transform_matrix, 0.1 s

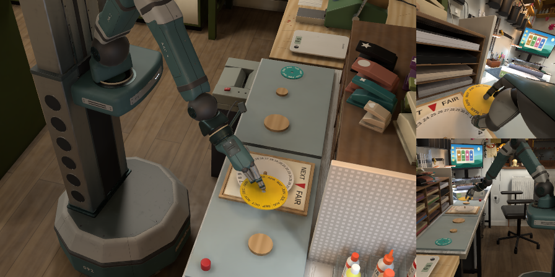R 630 -222 91, 49 17 -85, 59 -79 19, 28, tips 16 18 124, 15 76 125, 6 45 62. Camera 853 -1060 1002, -30 68 -67, 92 40 0
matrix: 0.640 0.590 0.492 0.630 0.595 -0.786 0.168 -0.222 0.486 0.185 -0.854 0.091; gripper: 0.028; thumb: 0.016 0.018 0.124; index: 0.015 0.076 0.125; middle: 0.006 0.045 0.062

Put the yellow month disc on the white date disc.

matrix: 0.601 0.636 0.484 0.615 0.627 -0.751 0.208 -0.174 0.496 0.178 -0.850 0.091; gripper: 0.012; thumb: 0.016 0.031 0.122; index: 0.016 0.061 0.123
